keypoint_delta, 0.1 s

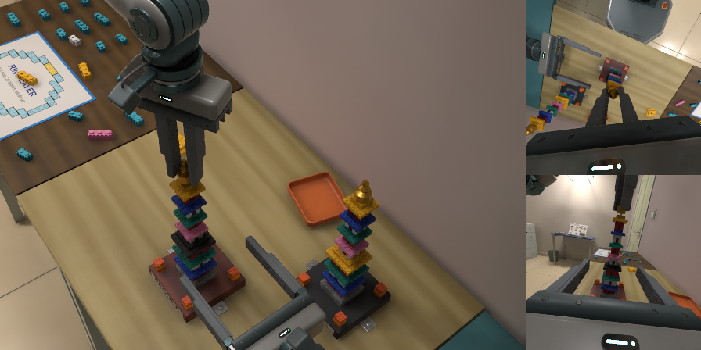R -44 777 496, -60 0 80, 80 0 60, 107. L -93 636 560, 0 100 0, -92 0 40, 23. Camera 1674, 2 75 66, 100 -2 0

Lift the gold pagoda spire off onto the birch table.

R500500500499500500499500500 L501498500505500477489500525
